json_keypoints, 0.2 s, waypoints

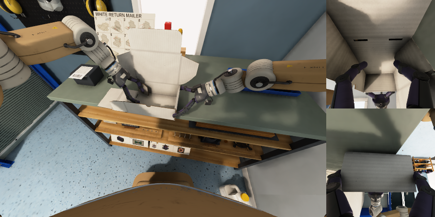R 445 -60 51, 10 80 -59, -99 14 2, 126, tips 0 -88 136, 0 80 141. L 489 113 50, -9 -52 -85, 98 -17 1, 62, tips 0 39 145, 0 -40 146. Base. Head 0 52. Camera 106 -2 432, 62 0 -79, 0 -100 0
{"right": {"points": [432.8, -156.5, 121.9, 517.4, -70.6, 49.8, 372.7, -50.2, 52.5], "thumb": [0.0, -87.9, 136.3], "index": [0.0, 79.8, 140.9]}, "left": {"points": [499.6, 176.3, 151.7, 529.5, 106.3, 50.3, 448.7, 120.5, 49.8], "thumb": [0.0, 39.0, 145.5], "index": [0.0, -39.6, 146.4]}, "base": [0.0, 0.0, 0.000], "head": [0.000, 0.901]}

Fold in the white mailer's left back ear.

{"right": {"points": [433.1, -155.6, 122.2, 516.7, -68.8, 50.0, 371.8, -50.2, 52.5], "thumb": [0.0, -64.9, 146.1], "index": [0.0, 41.7, 149.0]}, "left": {"points": [487.0, 215.6, 150.9, 517.9, 146.9, 48.6, 435.5, 160.0, 49.0], "thumb": [0.0, 41.0, 146.5], "index": [0.0, -39.5, 146.9]}, "base": [0.2, 0.0, 0.000]}
